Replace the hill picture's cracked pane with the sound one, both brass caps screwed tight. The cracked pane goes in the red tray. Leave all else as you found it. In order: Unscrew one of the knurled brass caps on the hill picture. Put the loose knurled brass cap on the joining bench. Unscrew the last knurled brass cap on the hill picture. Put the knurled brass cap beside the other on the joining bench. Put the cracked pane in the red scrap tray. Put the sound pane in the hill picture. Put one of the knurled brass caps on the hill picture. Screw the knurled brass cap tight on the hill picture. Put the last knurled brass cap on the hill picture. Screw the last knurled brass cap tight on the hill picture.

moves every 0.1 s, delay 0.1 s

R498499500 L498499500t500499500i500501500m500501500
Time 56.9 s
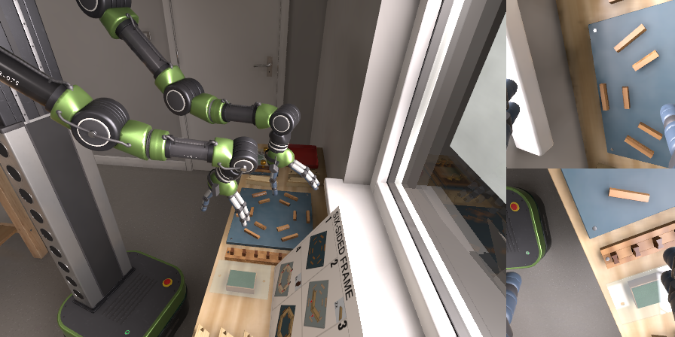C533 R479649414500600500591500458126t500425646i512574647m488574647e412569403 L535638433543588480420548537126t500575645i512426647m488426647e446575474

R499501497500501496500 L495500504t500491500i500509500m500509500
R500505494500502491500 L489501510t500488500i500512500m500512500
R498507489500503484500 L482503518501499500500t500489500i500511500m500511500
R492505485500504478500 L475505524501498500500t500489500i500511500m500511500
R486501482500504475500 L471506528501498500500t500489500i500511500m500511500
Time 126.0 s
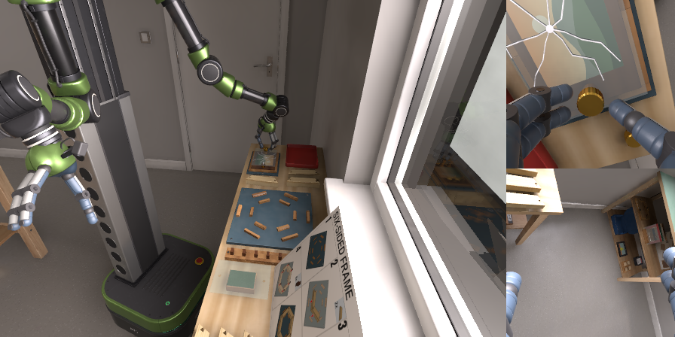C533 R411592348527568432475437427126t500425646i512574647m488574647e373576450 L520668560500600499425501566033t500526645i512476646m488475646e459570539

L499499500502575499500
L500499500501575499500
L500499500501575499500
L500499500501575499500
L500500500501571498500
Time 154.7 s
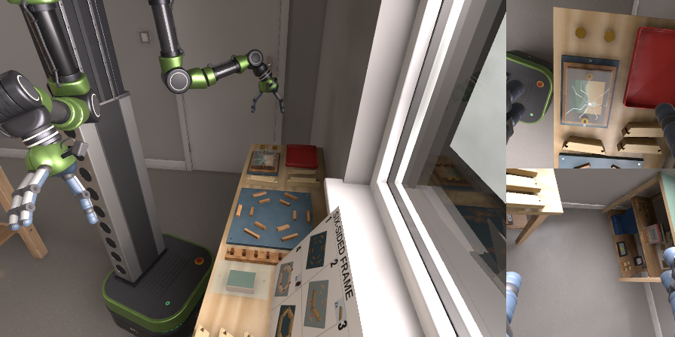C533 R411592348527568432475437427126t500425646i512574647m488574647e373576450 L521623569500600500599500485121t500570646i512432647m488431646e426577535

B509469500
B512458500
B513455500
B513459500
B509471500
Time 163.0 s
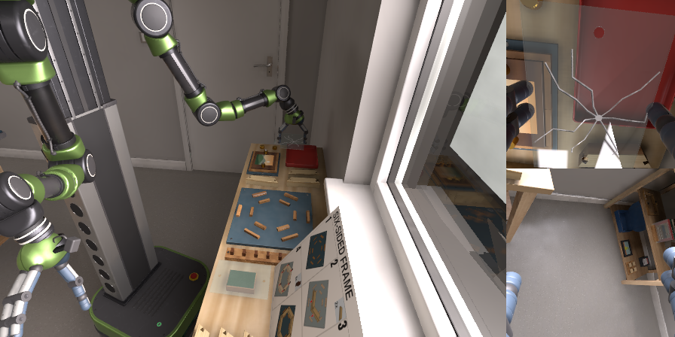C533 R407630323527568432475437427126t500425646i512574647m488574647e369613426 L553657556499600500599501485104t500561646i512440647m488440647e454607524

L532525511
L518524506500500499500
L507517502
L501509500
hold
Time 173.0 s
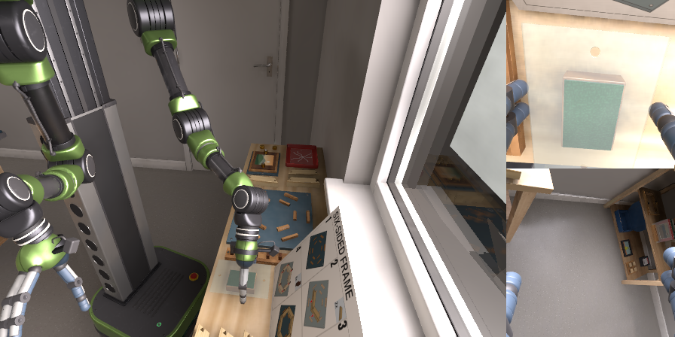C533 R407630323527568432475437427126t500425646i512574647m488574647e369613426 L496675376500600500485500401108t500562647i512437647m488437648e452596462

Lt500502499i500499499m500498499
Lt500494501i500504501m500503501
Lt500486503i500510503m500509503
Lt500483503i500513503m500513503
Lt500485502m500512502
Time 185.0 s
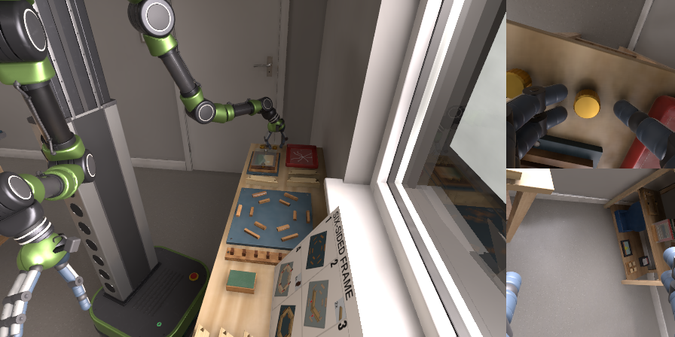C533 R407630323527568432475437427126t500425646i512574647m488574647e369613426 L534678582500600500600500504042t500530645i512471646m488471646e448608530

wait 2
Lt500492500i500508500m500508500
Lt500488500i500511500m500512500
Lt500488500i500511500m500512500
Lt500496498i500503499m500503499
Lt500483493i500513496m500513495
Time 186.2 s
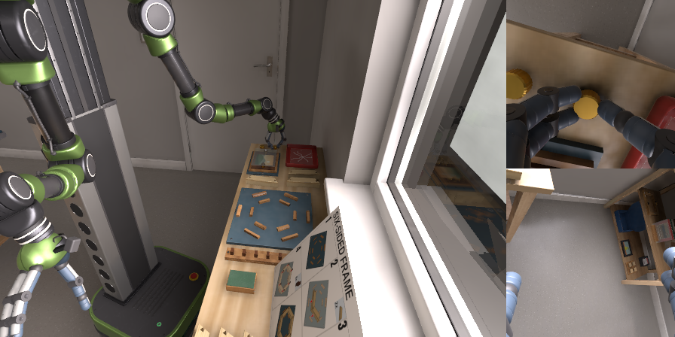C533 R407630323527568432475437427126t500425646i512574647m488574647e369613426 L533678582501600500600499504014t500515643i512483645m488483646e448608530

L499485500t500483492m500517493
Lt500484493i500515494m500516494
hold
Lt500485494i500514495m500515494
hold
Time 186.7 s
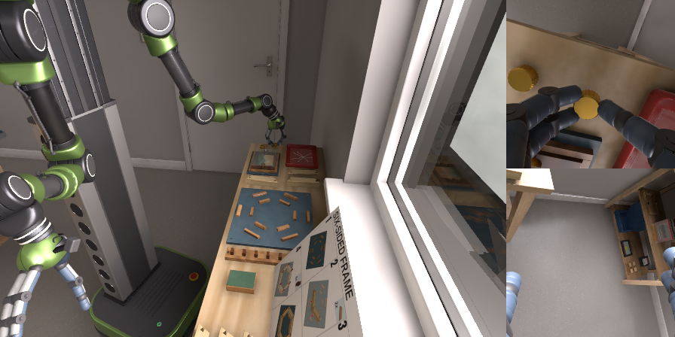C533 R407630323527568432475437427126t500425646i512574647m488574647e369613426 L533674582501600500600499504014t500515643i512484646m488483646e447608530

Li500513495
Lt500485494
hold
R498498500 L499497499
R499493500e500494500 L499492499e500494500
R499486500e500486500 L499484499e500486500
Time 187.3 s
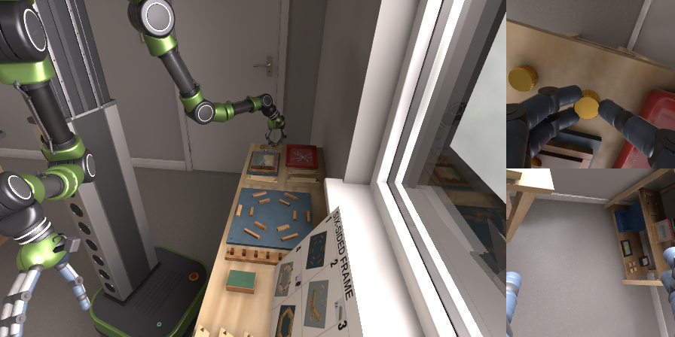C533 R407629323527568432475437427126t500425646i512574647m488574647e369613426 L533673582501600500600499504015t500515643i512484646m488483646e447608530

R499478499e500478500 L499476500e501478500
R498471499e500474498 L499469500t500484493i500514494e500474500
R498467499e501473498 L499466500e500472500
R498467500e501472498 L499466500e500472500
R499470500e500472499 L498469499t500483493i500515494m500516494e500472500
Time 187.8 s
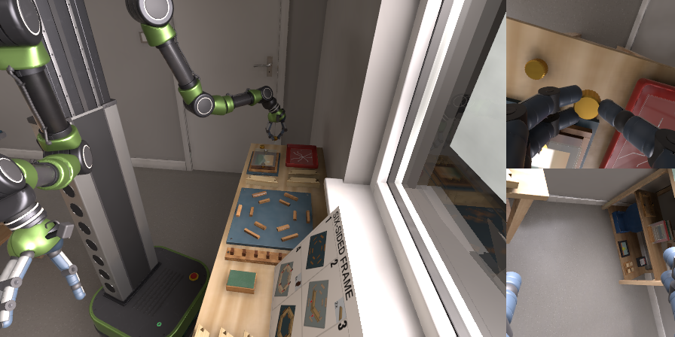C533 R407619323527568432475437427126t500425646i512574647m488574647e369605425 L534663582501600500600499504014t500515643i512484645m488483646e447600530

R499472500e500472500 L498470499e500472500
R499473500e500472500 L498472499e500472500
R498472499e500472500 L499471500e501472500
R498473499e500472500 L499472500e501472500
R498472499e500472500 L499471500e501472500
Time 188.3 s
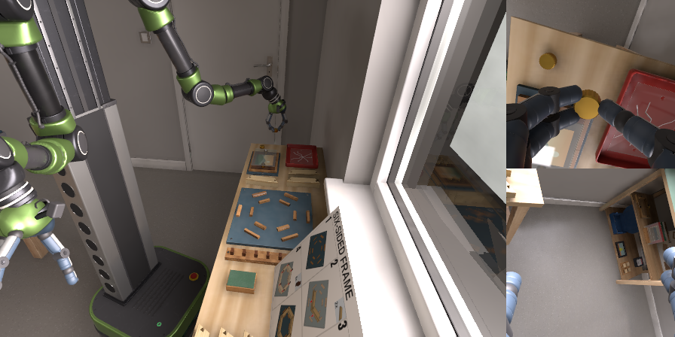C533 R407606323527568432475437427126t500425646i512574647m488574647e369592425 L534650582501600500600499504014t500515644i512484645m488484646e447587530

R499473500e500472500 L499471500e501472500
R499474500e500472501 L499472500e501472500
R499478500e499472503 L499476500e501472500
R498485500e499478503 L498484499e501478500
hold
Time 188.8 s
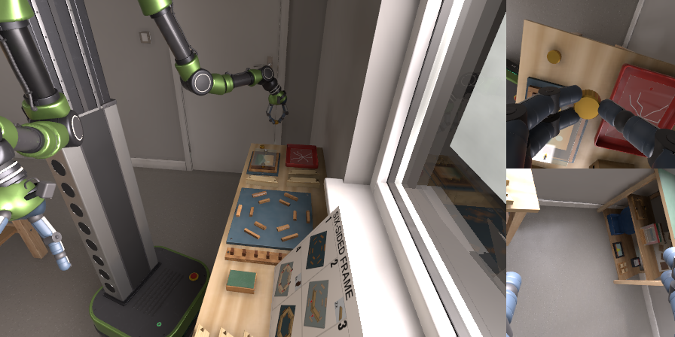C533 R408597323527568432475437427126t500425646i512574647m488574647e369583425 L534641582501600500600499504014t500515644i512484645m488484646e447578530

hold
L499497500
hold
L499498500
hold
L498498499
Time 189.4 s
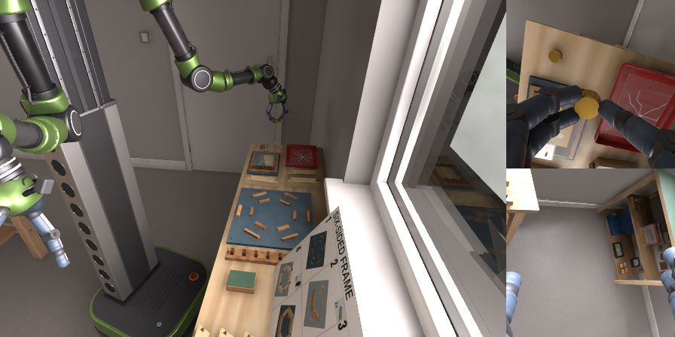C533 R407596323527568432475437427126t500425646i512574647m488574647e369579426 L534640582501600500600499504014t500515644i512484645m488484646e447574530

L496497493t500482492m500517493
L494496485500502500500i500516493
L490501471500504500500
L486508459500506501500
L482517448500509501500
L480522443500511500500
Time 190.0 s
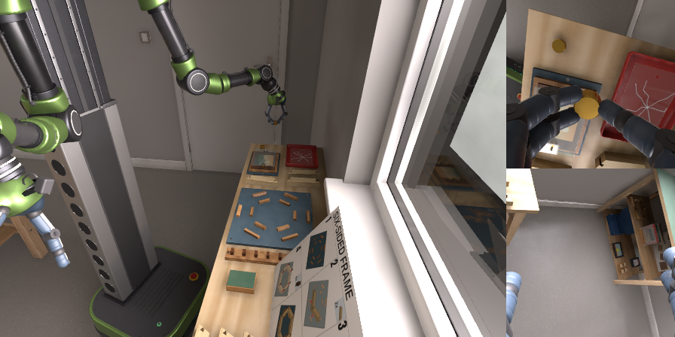C533 R407596323527568432475437427126t500425646i512574647m488574647e369579426 L530641573500600500600500500014t500515644i512484645m488484646e441577523

L479525440500513500500
L479525439500513500500
L479526439500513500500
L479526440500513500500
L480525443499512500500
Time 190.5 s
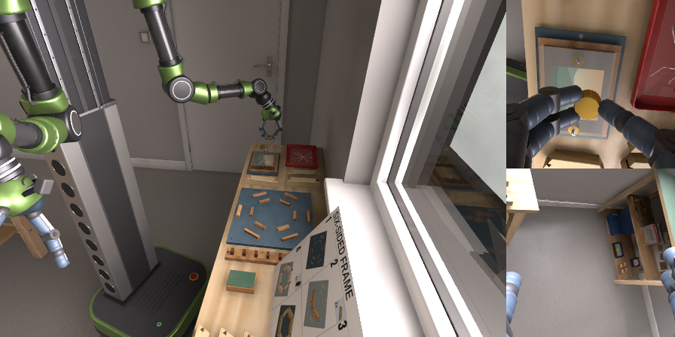C533 R407596323527568432475437427126t500425646i512574647m488574647e369579426 L522652548500600501598501482014t500515644i512484645m488484646e428581513

L481523447499510500500
L485519456499507500500
L488515467500505500500
L492509480
hold
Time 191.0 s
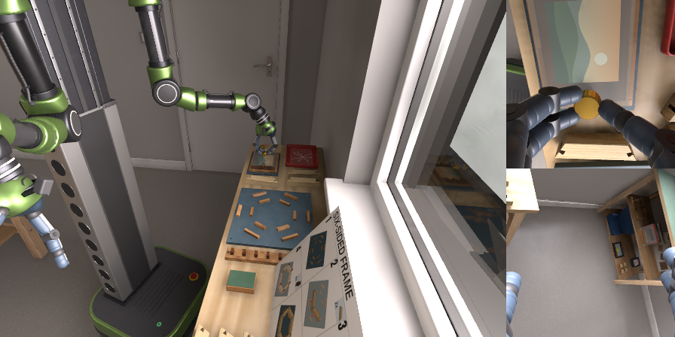C533 R407596323527568432475437427126t500425646i512574647m488574647e369579426 L516660531499600501596501471014t500515644i512484645m488484646e421581509

hold
hold
hold
L500506499499501499500
L500513499
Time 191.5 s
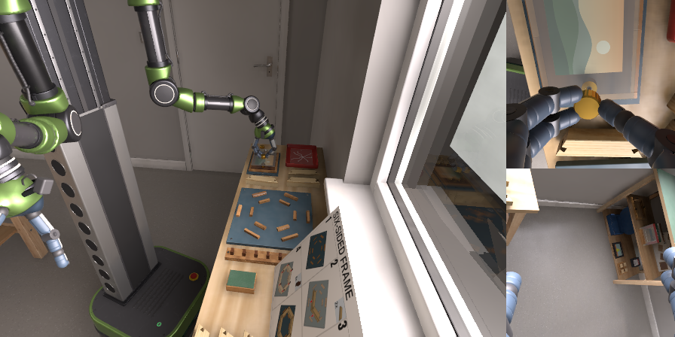C533 R407596323527568432475437427126t500425646i512574647m488574647e369579426 L515661528499600501595501470014t500515644i512484645m488484646e420581509

L500516499
L500514500499500499500
L500511500
L499508500499503500500
L499505500500522500500
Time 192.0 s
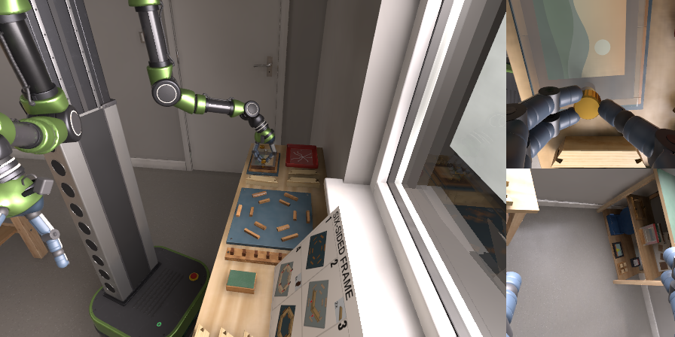C533 R407596323527568432475437427126t500425646i512574647m488574647e369579426 L516667528500600499595499469014t500515643i512484645m488484646e421581509

L498503499500543500500
L498503499500560500500t500481491i500517493m500518492
L499500499499568499500t500480491
L499499499499570499500
L499499500499571500500
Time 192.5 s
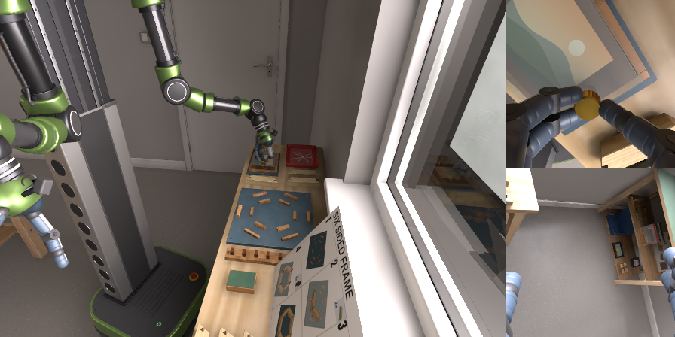C533 R407596323527568432475437427126t500425646i512574647m488574647e369579426 L515668528500600500556501417014t500515644i512485645m488484645e429580512

L498499500499571500500m500518493
L498499501499571501500
L498499501499571501500
L498499501499571501500
L498499501500571501500
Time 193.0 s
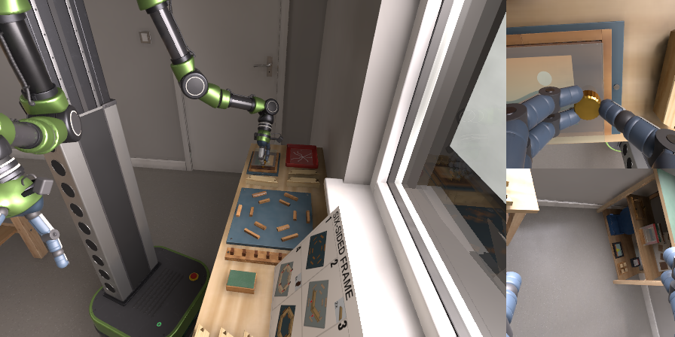C533 R407596323527568432475437427126t500425646i512574647m488574647e369579426 L515668528501600500452500412014t500515644i512485645m488484645e448576518

L498499501500571501500
L499499502500571501500
L499499502501571501500t500481492i500516494m500517493
L499499502501571501500
L500499502501571501500
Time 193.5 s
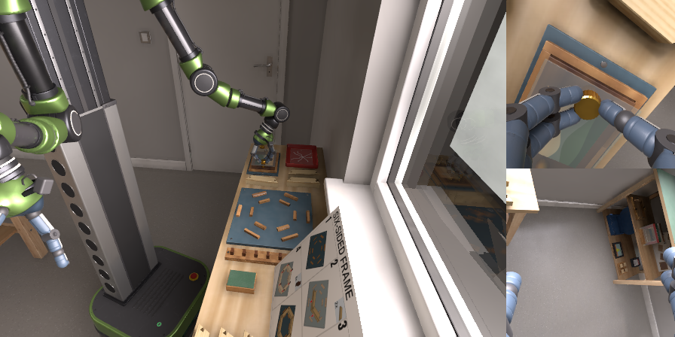C533 R407596323527568432475437427126t500425646i512574647m488574647e369579426 L514668528501600499402501482014t500516644i512485645m488484645e456573517

L500499502501571501500
L500499502502571500500
L500499502502571500500t500482492i500514494m500516494
L501499501502571499500m500515494
L501499501501571500500
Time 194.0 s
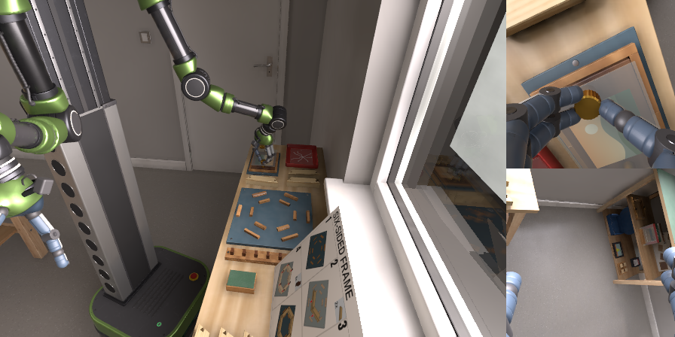C533 R407596323527568432475437427126t500425646i512574647m488574647e369579426 L515668529500600500438500579014t500516644i512485645m488485645e447577510

L501500501501571500500
L501500501501571499500i500514495
L501500500501571499500
L501499500501571499500
L501500499500570499500
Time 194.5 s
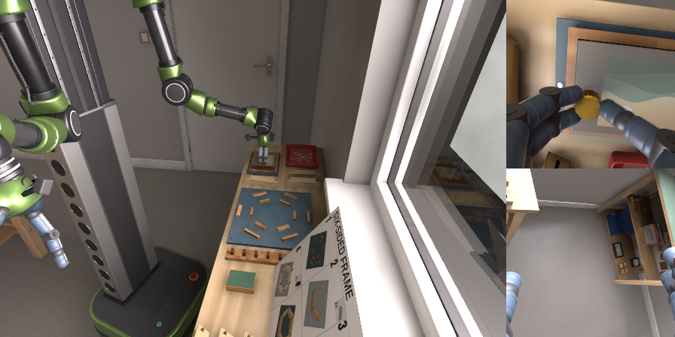C533 R407596323527568432475437427126t500425646i512574647m488574647e369579426 L515668529500600500523500597014t500516644i512485645m488485645e433580509

L500500499500565498500
L500500499500558498500
L500499500500549498500
L500499500500532498500
Lt500483493
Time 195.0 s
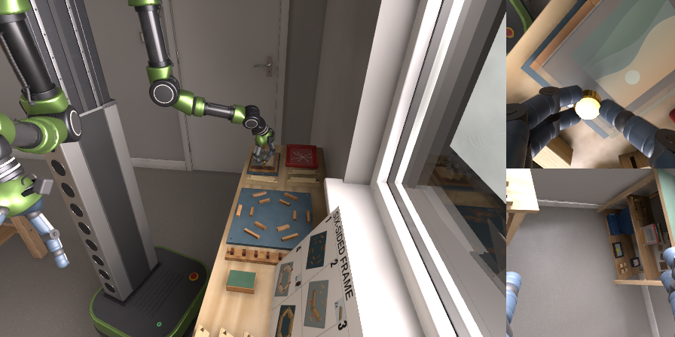C533 R407596323527568432475437427126t500425646i512574647m488574647e369579426 L516668528500600500589500545014t500516644i512484645m488484645e420581509

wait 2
L500500501
hold
Lt500485494i500512495m500513495
L500499500t500493498i500506498m500506498
L499498500t500501500i500499500m500499500
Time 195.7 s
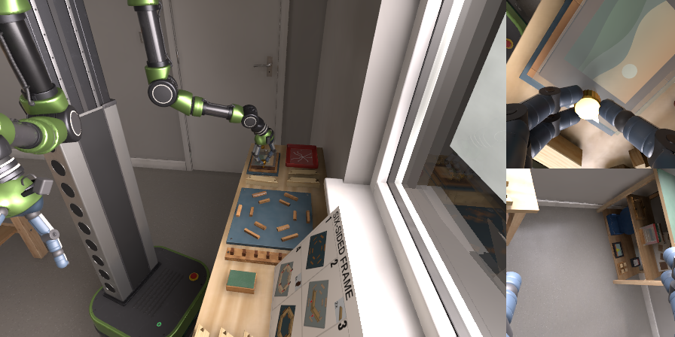C533 R407596323527568432475437427126t500425646i512574647m488574647e369579426 L516668528501600500592500540015t500516644i512484645m488484646e420581509

L499497500500499500500t500502500i500499500m500499500
L499497500500497500500t500503500i500498500m500498500
L499498500500486500500t500503500i500497500m500497500
L498498500500471500500t500506500i500494500m500494500
L499498501500456500500t500506501i500494501m500494501
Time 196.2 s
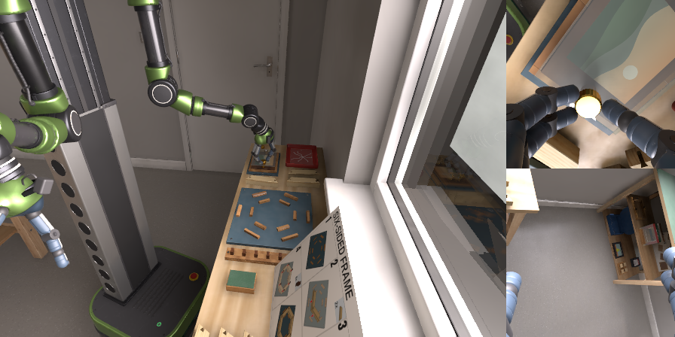C533 R407596323527568432475437427126t500425646i512574647m488574647e369579426 L515667528500600499586500552024t500521644i512480646m488480646e420581509

L499498501501444500500t500505501
L500497502501435500500t500503501
L500497502502430500500m500499500
L500498502501427500500i500499500
L499499501501426500500
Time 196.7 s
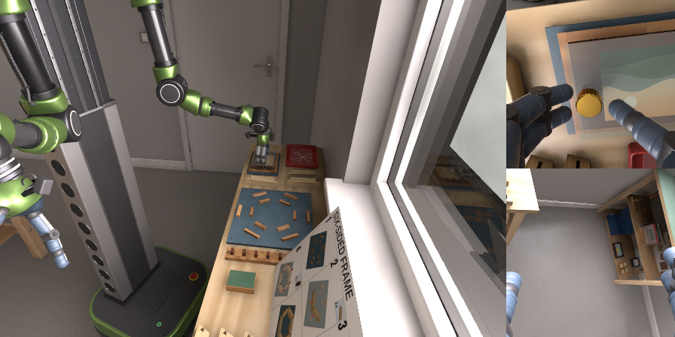C533 R407596323527568432475437427126t500425646i512574647m488574647e369579426 L515667529501600499515500599033t500526645i512476647m488475647e431580509

L499498500501426501500
L498498500501426501500
L498498500500427502500
L497499500500427502500
L498499499499427502500
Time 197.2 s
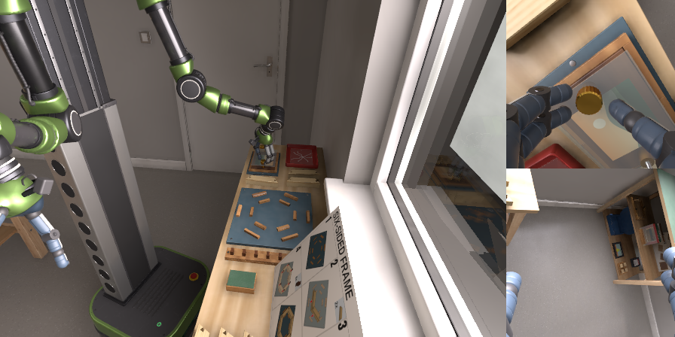C533 R407596323527568432475437427126t500425646i512574647m488574647e369579426 L515667529501600501430500571033t500526645i512475647m488475647e446577510

L498499499499426501500
L498498499499426501500
L498498499499426501500
L498498499498427501500
L499499499499427500500
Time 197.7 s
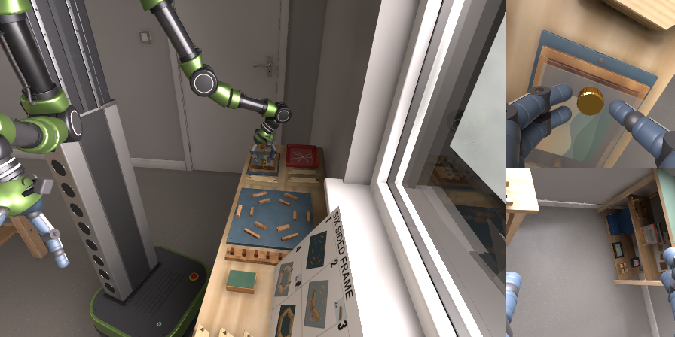C533 R407596323527568432475437427126t500425646i512574647m488574647e369579426 L515667528500600502403500476033t500526645i512475647m488475647e456574515

L499499499499427500500
L499499499499427500500
L499499499499426500500
L499499499499426500500
L499499499499426499500
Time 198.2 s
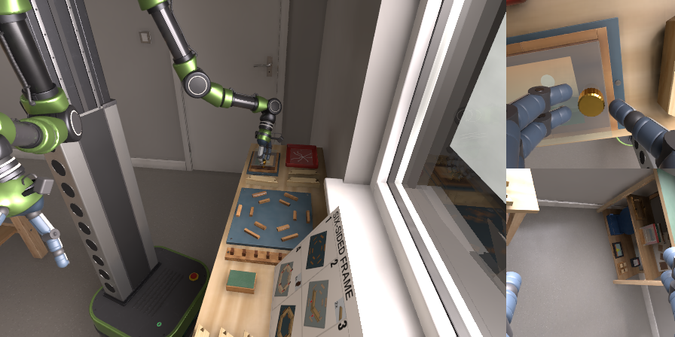C533 R407596323527568432475437427126t500425646i512574647m488574647e369579426 L515667528499600501480500402033t500526645i512475647m488475647e445577518

L500499499499427499500
L500500499500427499500
L500500500500427499500
L500501500500432498500
L500500500500451498500
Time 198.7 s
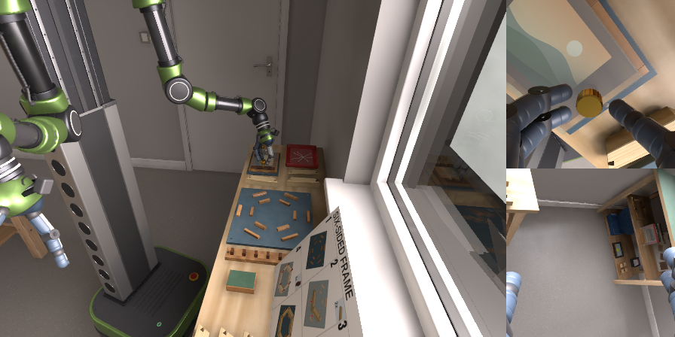C533 R407596323527568432475437427126t500425646i512574647m488574647e369579426 L515667528498600499573501431033t500526645i512475647m488475647e428581512

hold
hold
hold
hold
Lt500499500i500501500m500501500
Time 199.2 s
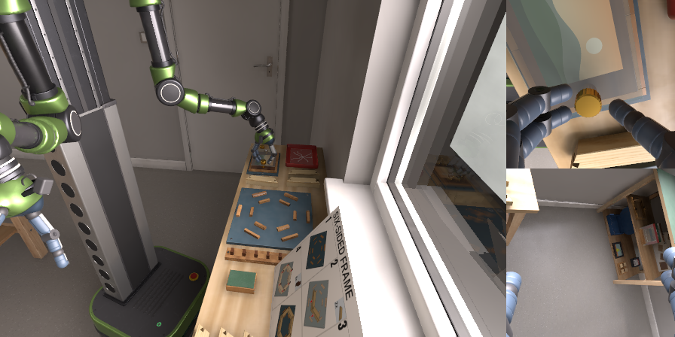C533 R407596323527568432475437427126t500425646i512574647m488574647e369579426 L516667528500600499587500450033t500526645i512475647m488475647e424581510

Lt500495500i500505500m500505500
hold
Lt500495500i500505500m500505500
Lt500495500i500505500m500505500
Lt500498500i500502500m500502500
Lt500490497i500507498m500508498
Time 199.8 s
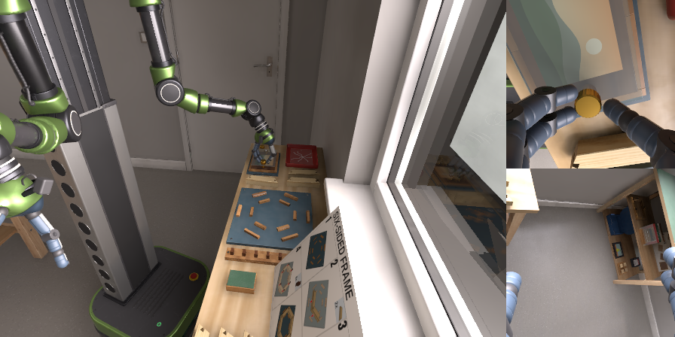C533 R407596323527568432475437427126t500425646i512574647m488574647e369579426 L516667528500600499587500450022t500520645i512481647m488481647e424581510

Lt500482492i500514495m500514494
Lt500481492i500515495m500516494
L499499500500514500500t500483493
L498499500500536500500t500485494i500512496m500514495
L498499500500556500500i500511496m500513495
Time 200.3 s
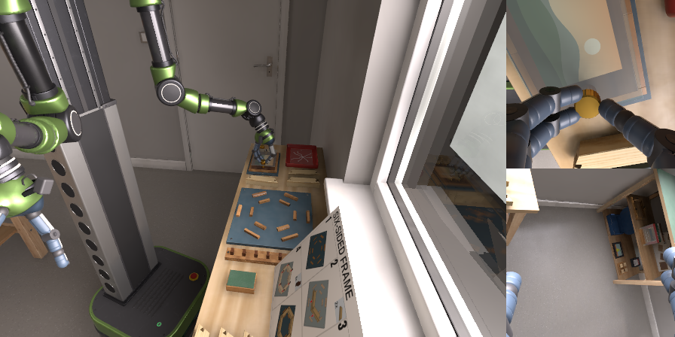C533 R407596323527568432475437427126t500425646i512574647m488574647e369579426 L515668528499600500579500439015t500516644i512484646m488483646e426581511

L498499500500567499500t500486494
L499499500499572499500i500510496m500512496
L498499500499573500500
L498499500499574501500t500487495
L498499501499574501500
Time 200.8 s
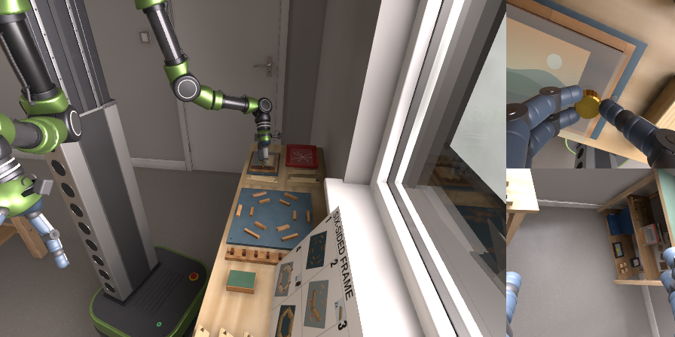C533 R407596323527568432475437427126t500425646i512574647m488574647e369579426 L515668528500600501494501400015t500516644i512485646m488484646e442578517

L499499501499574501500
L499499501499573501500
L498499501500573502500
L498499501500573502500
L499499502500574501500
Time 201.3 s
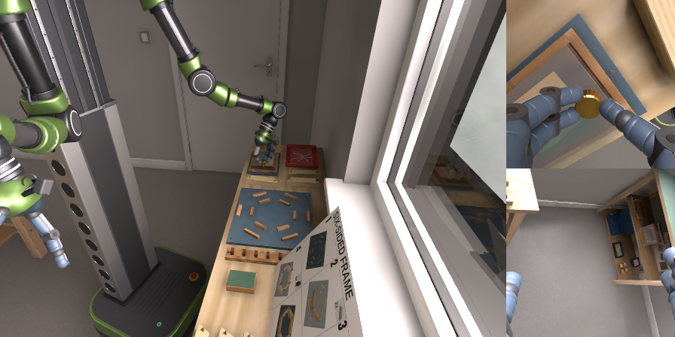C533 R407596323527568432475437427126t500425646i512574647m488574647e369579426 L515668528501600500417500445015t500517645i512485646m488484646e453574518

L499499502500574501500
L499499502501574501500
L500499501501574500500
L500499501501574500500
L500499501501574500500
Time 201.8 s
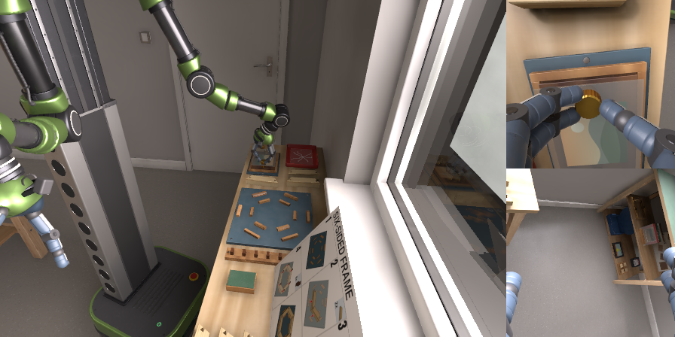C533 R407596323527568432475437427126t500425646i512574647m488574647e369579426 L515668528500600499415501552015t500517645i512485646m488484646e452575512

L500499501502574500500
L501499501502574499500
L501499501501574499500
L501499500501574499500
L501499500501574499500
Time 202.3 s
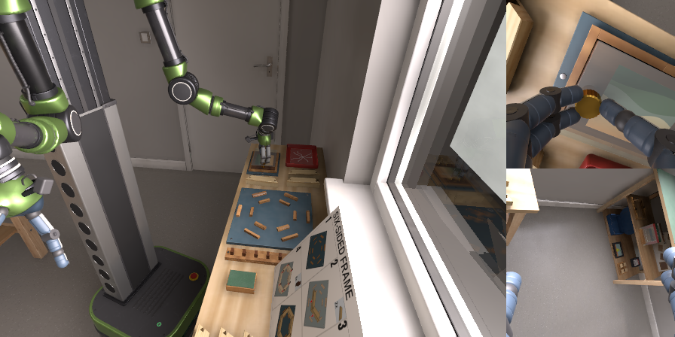C533 R407596323527568432475437427126t500425646i512574647m488574647e369579426 L515668529500600499501501600015t500517645i512485646m488484646e435580509

L500499499501573499500
L500499499500569498500
L500500499500562498500
L500500500500555498500i500509497m500511496
L500499500500541498500
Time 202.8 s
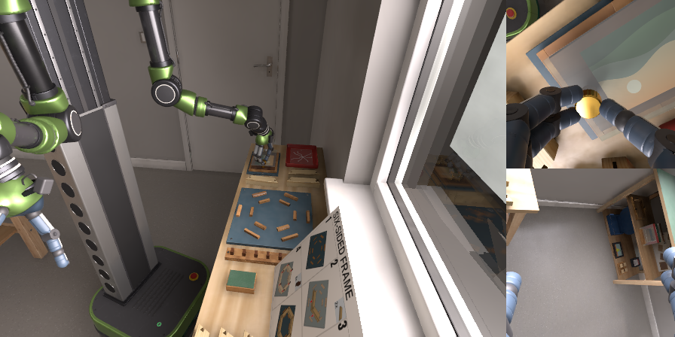C533 R407596323527568432475437427126t500425646i512574647m488574647e369579426 L515668528499600500581501558015t500517645i512485646m488484646e421581509

L500499500500524498500
hold
hold
hold
hold
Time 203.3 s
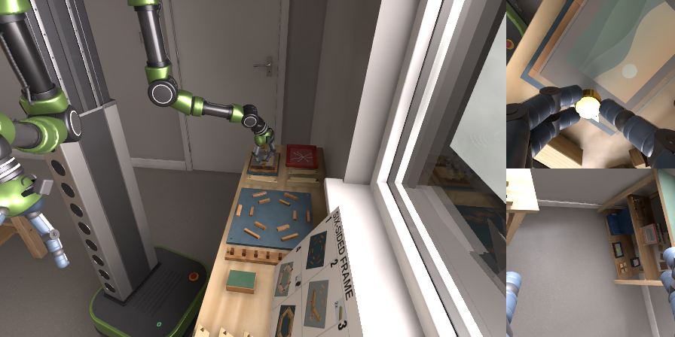C533 R407596323527568432475437427126t500425646i512574647m488574647e369579426 L515668528500600500592500540015t500516645i512484646m488484646e420581509

Lt500491497i500506498m500507498
L500499500500499500500t500498500i500501500m500502500
L499499500500498500500t500501500i500499500m500499500
L499499500500495500500t500502500i500498500m500498500
L499499500500482500500t500504500i500497500m500497500
L499499501500467500500t500505500i500495500m500495500
L499498501500452500500t500507500i500493500m500494500
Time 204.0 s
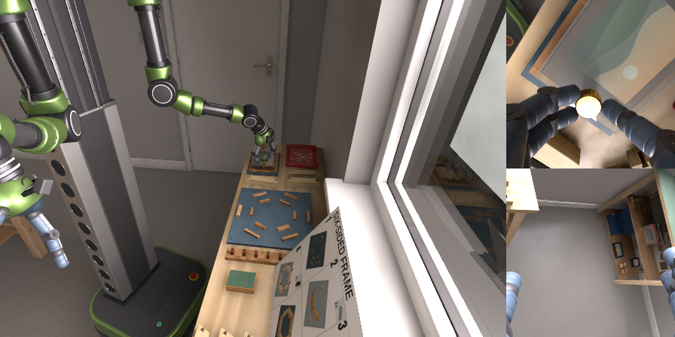C533 R407596323527568432475437427126t500425646i512574647m488574647e369579426 L515668528500600499587500550022t500520645i512481646m488481647e420581509

L499498501501441500500
L500497502501433499500
L500497502502428499500
L500497502502427500500m500499500
L499498501501426501500
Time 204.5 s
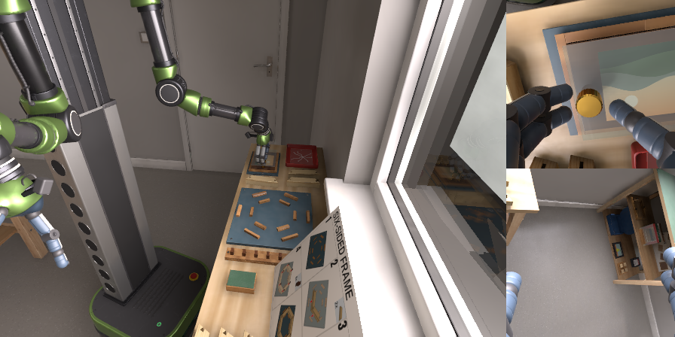C533 R407596323527568432475437427126t500425646i512574647m488574647e369579426 L515667529501600499519500598034t500526645i512475646m488475647e432580509

L499498500501426501500
L498499500500426501500
L498499500500427502500
L497498500499427502500
L498498499499427502500
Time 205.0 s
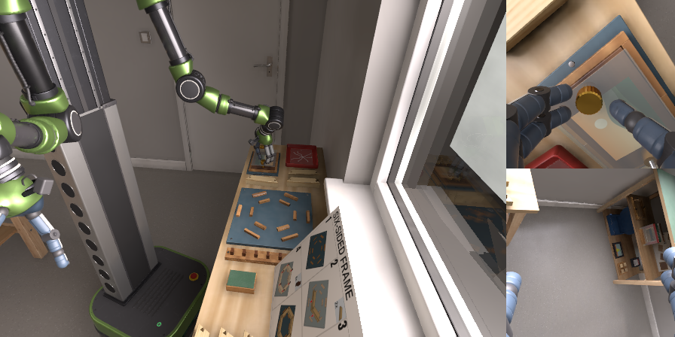C533 R407596323527568432475437427126t500425646i512574647m488574647e369579426 L515667529501600501426500567034t500526645i512475646m488475647e450576511

L498498499499427501500
L498498499499426501500
L498499499499426501500
L499499499499426501500
L499499499499427500500
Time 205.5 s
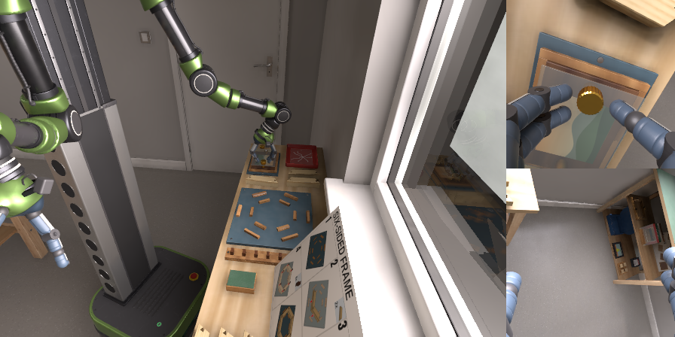C533 R407596323527568432475437427126t500425646i512574647m488574647e369579426 L515667528500600501404500470034t500526645i512475646m488475647e455574517

L499498499499427500500
L499499499499427500500
L499499499499427500500
L499499499499427500500
L499499499499426499500
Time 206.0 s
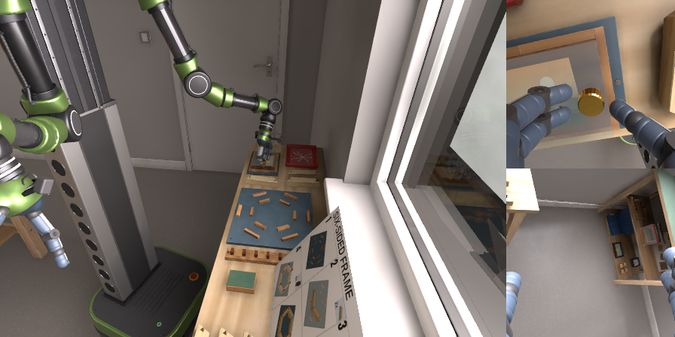C533 R407596323527568432475437427126t500425646i512574647m488574647e369579426 L515667528499600501466501406034t500526645i512475646m488475647e447576518

L500500499499426499500
L500500500500426499500
L500501500500427499500
L500500500500437498500
L500500500500459498500
